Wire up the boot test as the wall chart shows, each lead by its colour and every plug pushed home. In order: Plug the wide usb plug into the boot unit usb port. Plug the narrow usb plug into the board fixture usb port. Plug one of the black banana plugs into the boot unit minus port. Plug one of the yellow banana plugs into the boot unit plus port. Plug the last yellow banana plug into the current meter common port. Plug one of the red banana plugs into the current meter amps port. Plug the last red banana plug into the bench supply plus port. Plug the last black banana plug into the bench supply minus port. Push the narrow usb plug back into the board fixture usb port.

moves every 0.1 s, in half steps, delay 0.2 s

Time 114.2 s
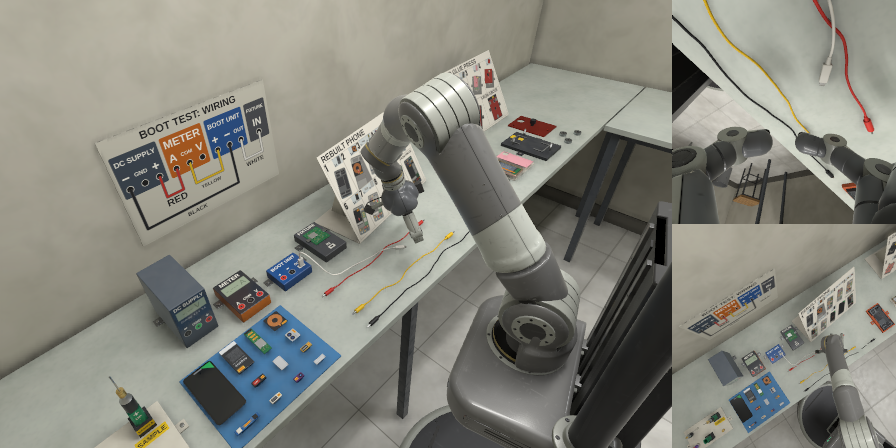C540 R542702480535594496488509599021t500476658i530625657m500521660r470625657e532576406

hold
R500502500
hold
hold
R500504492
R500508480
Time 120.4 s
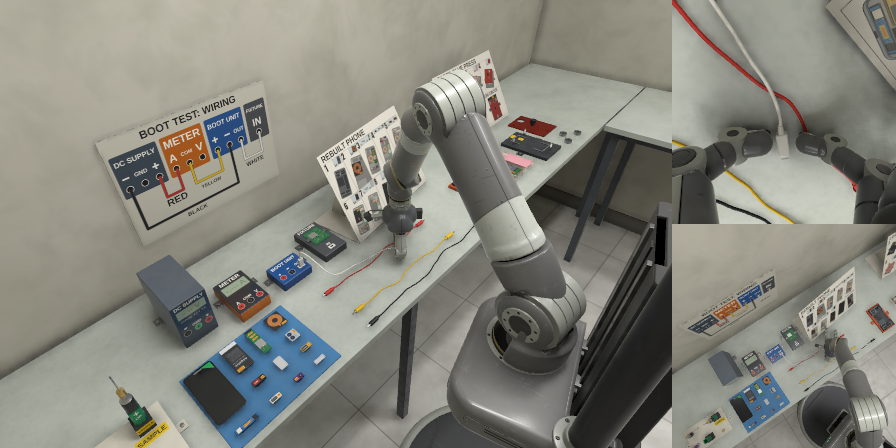C540 R531724491500600506500494600019t500478657i530625657m500521660r470625657e541581423

Rt500503500m500495500
Rm500495500
R500506498t500503500m500501500
Rt500503500m500501500
Rt500501499i500499501m500495498r500499501
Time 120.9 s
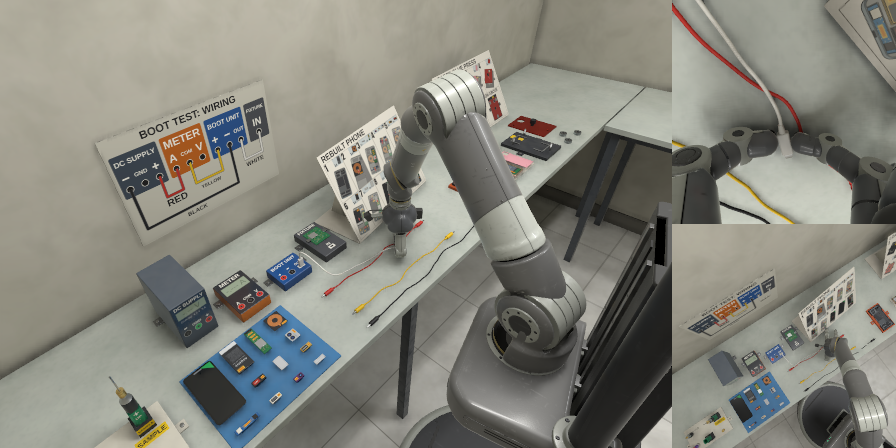C540 R531724491500600506501494600011t500482657i530625657m500517660r470625657e541581423

Rt500507496i500494505m500483492r500495504
Rt500513492i500493506m500474485r500493506
Rt500515491i500493506m500474484r500493506
R500502498i500492506r500492506
R500496498t500516491i500492506m500475484r500492506
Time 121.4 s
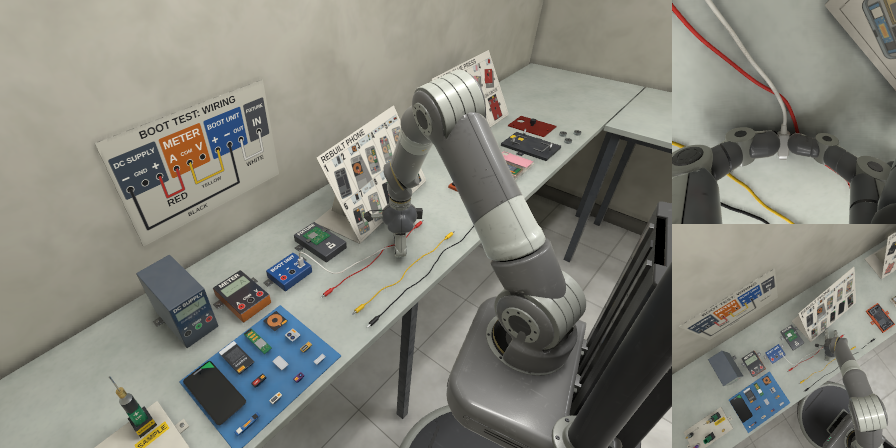C540 R531725491500600506501494600006t500484656i530620661m500513658r470620661e541581423

R500490498i500492506m500474484r500492506
R498484498t500517490i500492505m500474483r500492505
R500482500i500492505r500492505
R500482500i500492505r500492505
R500486500i500492505r500492505
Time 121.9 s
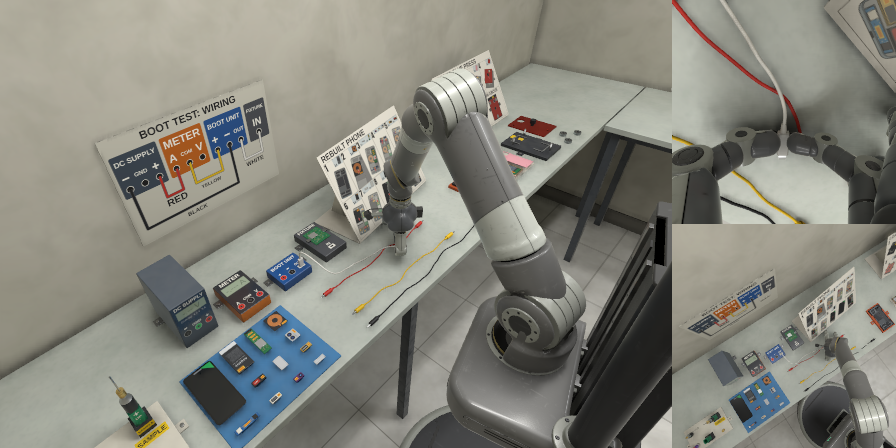C540 R531722491500600506500494600005t500484658i530608669m500513659r470609669e542579421

hold
hold
hold
hold
R510500500500494500500
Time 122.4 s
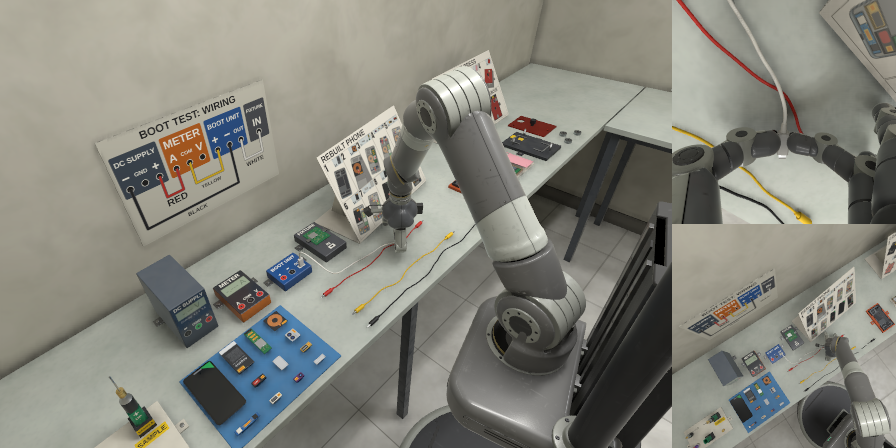C540 R531720491500600506500494600005t500484658i530599675m500513659r470599675e542578420

R522500502500490500500
R532498502502486500500
R536498503502482500500
R536502503502484500500
R532506502502486500500
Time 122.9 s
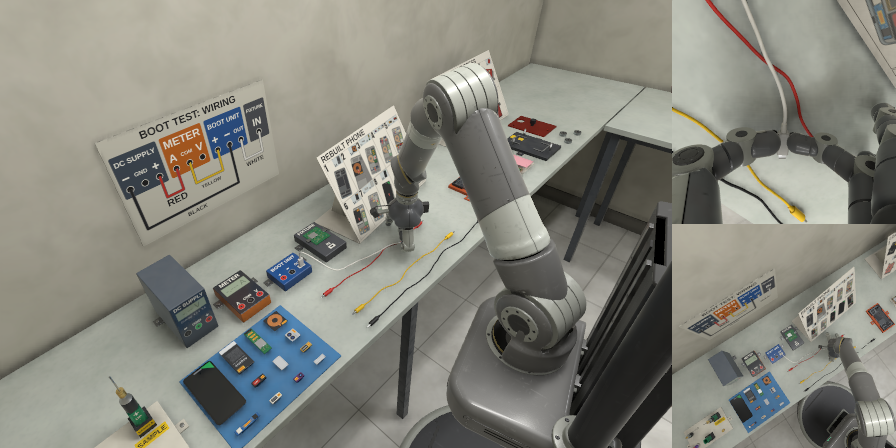C540 R538720491500600507490493599005t500484658i530599675m500513659r470599675e547577421

R522512502502490500500
R512518500
R506520499500498500500
R502516498t500513492m500479487
R500510500t500504497m500492496
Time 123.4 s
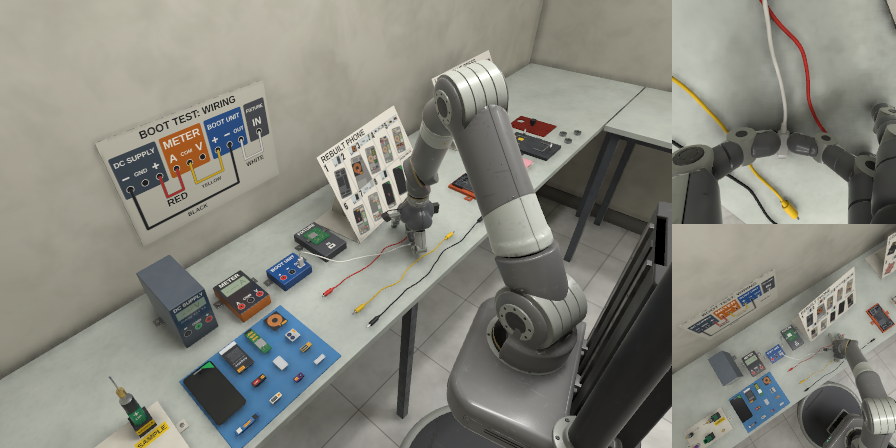C540 R543723492499600508482492598005t500484658i530600675m500513659r470600675e550577424

Rt500499500m500501500
R499506504t500498500m500502500
R499506506t500496500m500504500
R498506508t500495500m500505500
R497506507t500492500i500511493m500507500r500511493
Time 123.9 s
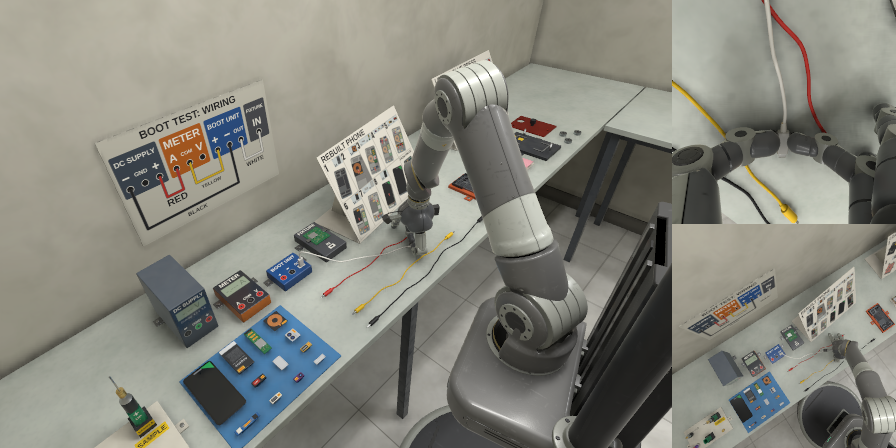C540 R543724493498600510482490598008t500483657i530600674m500514660r470600674e550578425

R497506506i500513492m500506500r500513492
R499504506t500496501i500521485r500523484
R499498506i500516488r500516488
R499496504t500498502i500511491r500511491
R500494502
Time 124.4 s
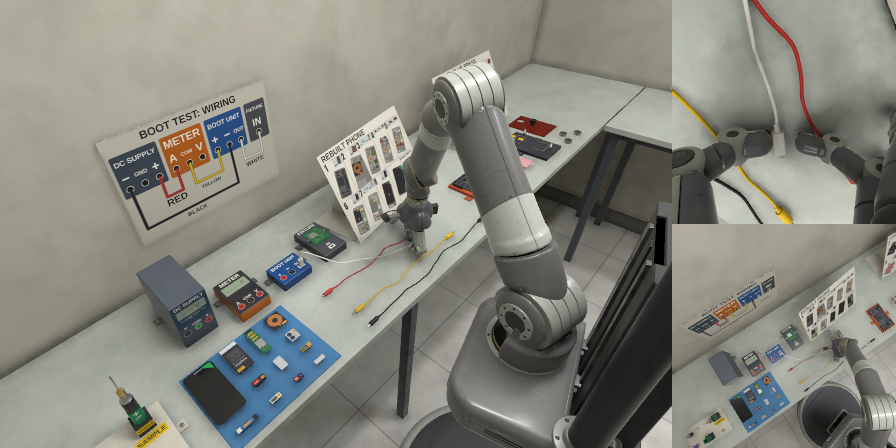C540 R543724494499600508482492598022t500476657i530619662m500522660r470620661e550579426

R500492502i500502498r500501499
R500492502t500501500r500502498
R499492504i500503497
R499490504
R500488502r500502498
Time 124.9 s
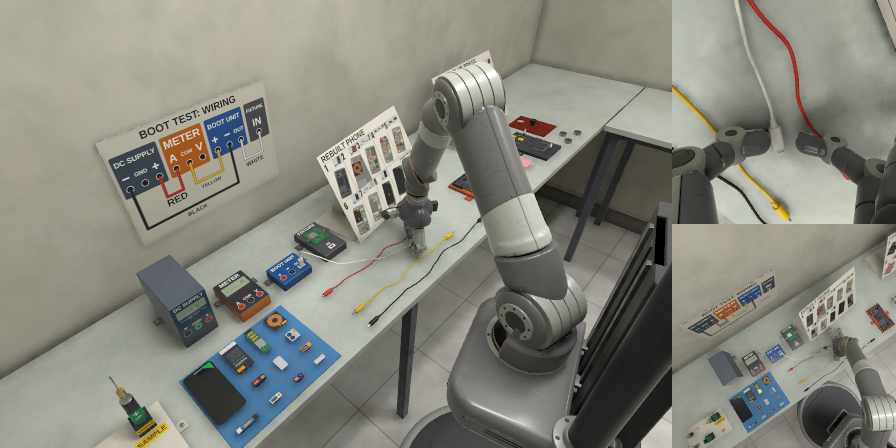C540 R542722495499600508482492598023t500475658i530622659m500522660r470623659e550578425

R498482500502500492500t500503499i500502498m500497499r500501499
R498476500505502483500t500506497i500499501m500492496r500498502
R494478499507502475500t500502499i500503497m500498499r500502498
R496484497508502471500t500504498i500501499m500495498r500500499e422514460
R496490497508504467500t500498501i500504496m500504503r500504496e416524459
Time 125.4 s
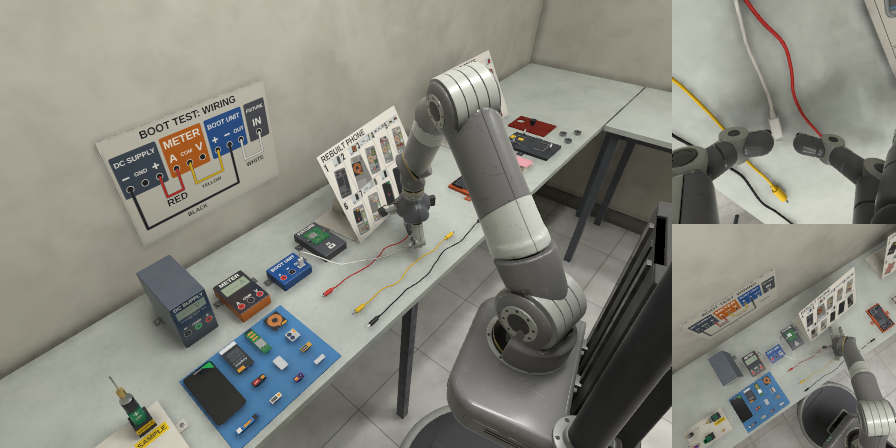C540 R542717495510599511482491598014t500479657i530621661m500517657r470621661e543577420

R494490497508504467500i500505496r500505496e420530462
R496490497508502467500r500505496e423532465
R498490498508502469500r500505496e431534466
R498490498507502477500i500501499e448528474
R498490500503500484500
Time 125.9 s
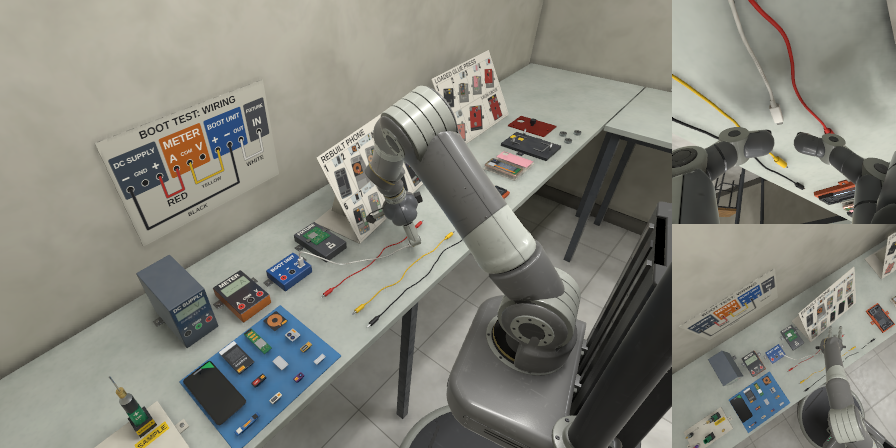C540 R542714495537591517482489598019t500478657i530625657m500520660r470624658e523584410

R498494502502500492500
R500500500
R500500498500500498500
hold
R500500498
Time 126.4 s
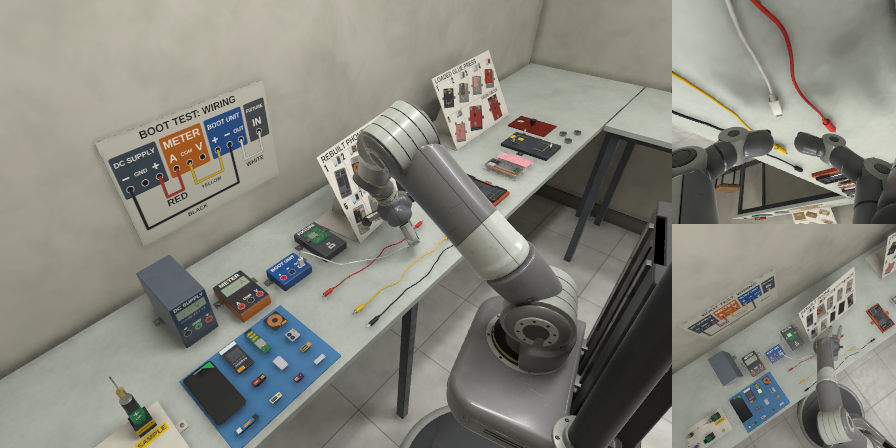C540 R542712494544588519482488598020t500478658i530625657m500521660r470625657e519587407

R502502488498500502500
R507502473496498501500
R511504455491498502500
R513506441489498502500
R516506438489498504500
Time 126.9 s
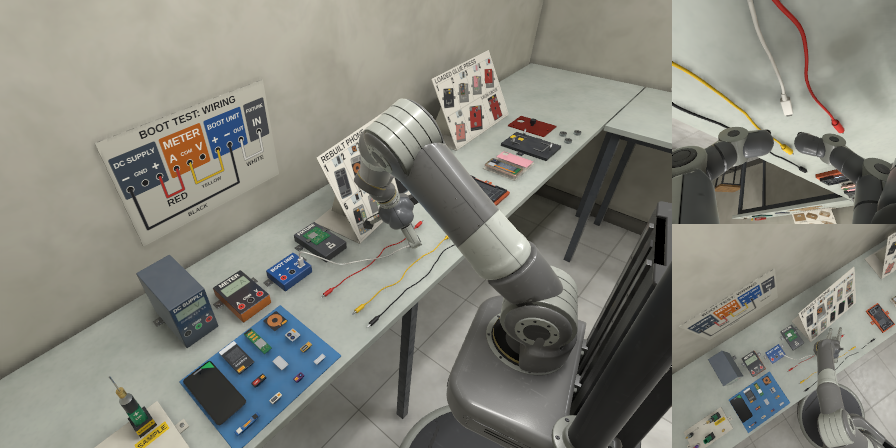C540 R543713488543589516481492598020t500478658i530625657m500521660r470625657e521584405

R515506436489498504500
R514508438487500504500
R514508440487500502500
R515508442489498502500
R515508446489498502500
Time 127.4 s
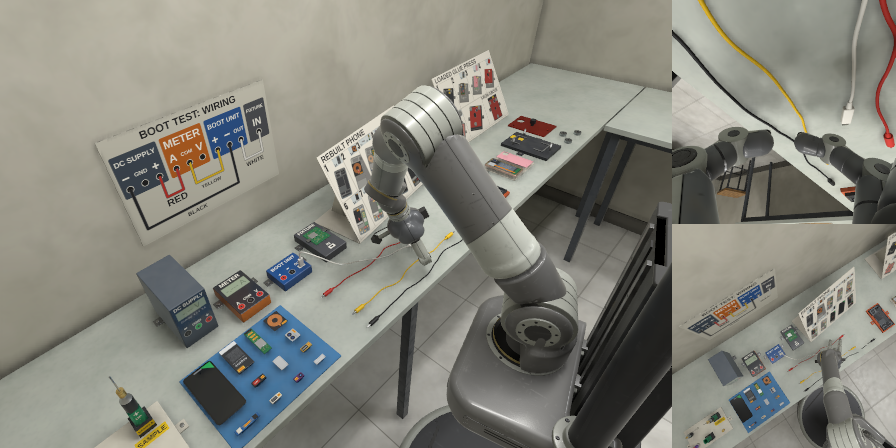C540 R547715471540591507479501598020t500478658i530625657m500521660r470625657e527578401

R510506457491500502500
R508508471494500501500
R503510486
R501512496
R500510502
